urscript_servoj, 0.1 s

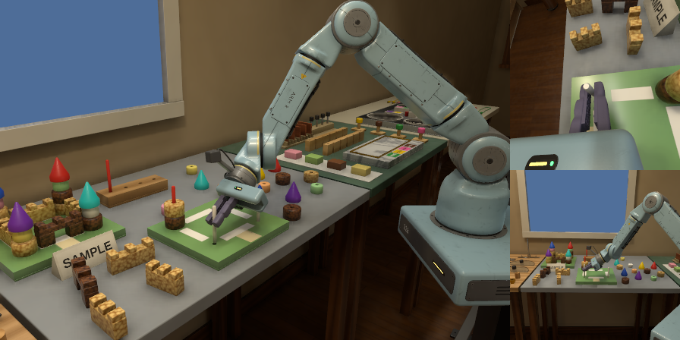R joints 13 45 19 108 94 38 19, 657 131 73, 52 66 -54, 79 -61 1, 6. Torso joints 508. Camera 609 892 439, -4 -94 -33, -100 4 1
servoj([0.2292, 0.7780, 0.3282, 1.8801, 1.6455, 0.6565, 0.3260])
rq_move(233)
set_torso([0.508])

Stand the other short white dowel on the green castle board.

servoj([0.2235, 0.8001, 0.3232, 1.8755, 1.6668, 0.6618, 0.2933])
rq_move(255)
